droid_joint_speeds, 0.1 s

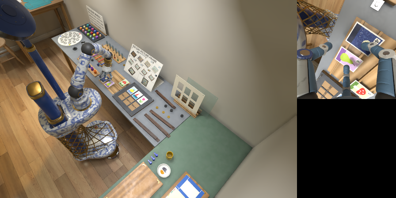R joints -20 36 10 107 2 57 21, 362 203 888, -37 -5 -93, 92 11 -37, 76, tips 0 -46 146, 40 24 147, -40 23 146. Torso joints 544. Base. Camera 48 -1035 2186, 33 49 -81, 83 -56 0

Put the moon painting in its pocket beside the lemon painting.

[-0.17, 0.03, 0.07, -0.01, 0.06, -0.10, 0.18, 0.46, 0.000, 0.000, 0.000, 0.000, 0.000, 0.000, 0.000, 0.000, 0.000, 0.000, 0.000, 0.000, 0.00]
